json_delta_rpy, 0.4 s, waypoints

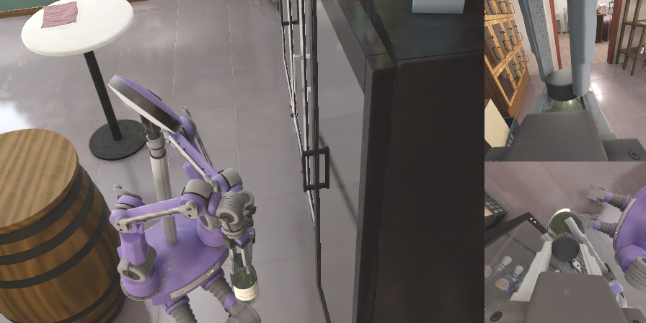R 325 31 1053, -1 1 -100, -99 -17 1, 39. L 339 18 1019, 75 -64 -17, -65 -76 0, 38. Camera 1251 -474 2464, -62 38 -69, 60 79 -11

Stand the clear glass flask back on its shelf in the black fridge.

{"right": {"position": {"x": 0.3, "y": 0.0, "z": 5.8}, "rotation": {"roll": -0.1, "pitch": -0.7, "yaw": 49.8}, "grip": 0.01}, "left": {"position": {"x": -0.7, "y": 0.2, "z": -2.4}, "rotation": {"roll": 0.1, "pitch": 0.5, "yaw": -0.2}, "grip": 0.00}}
